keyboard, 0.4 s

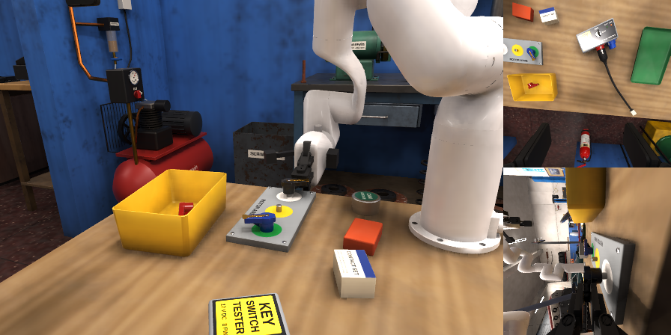R 92 247 657, -35 9 -93, 3 100 8, 9. L -162 -49 302, 0 100 0, -26 0 -97, 89. Camera 290, -1 33 95, 100 3 0

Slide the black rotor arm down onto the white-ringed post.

R> f8 s1 x9
